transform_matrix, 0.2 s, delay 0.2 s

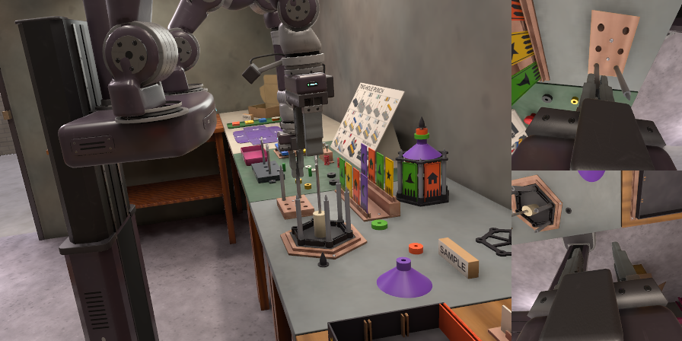R 333 -228 297, 0 0 -100, 14 -99 0, 52. L 347 267 100, 0 -1 -100, -100 -4 0, 10. Base. Camera 250 -988 475, -2 96 -27, 99 -1 -11
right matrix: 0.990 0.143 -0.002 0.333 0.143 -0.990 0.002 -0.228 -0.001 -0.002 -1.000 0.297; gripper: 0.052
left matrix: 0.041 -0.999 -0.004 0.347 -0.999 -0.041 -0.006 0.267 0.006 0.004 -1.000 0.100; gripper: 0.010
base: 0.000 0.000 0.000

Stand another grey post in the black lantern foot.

right matrix: 0.990 0.142 -0.002 0.333 0.142 -0.990 0.003 -0.228 -0.001 -0.003 -1.000 0.297
left matrix: 0.041 -0.999 -0.005 0.347 -0.999 -0.041 -0.005 0.265 0.005 0.005 -1.000 0.119; gripper: 0.000
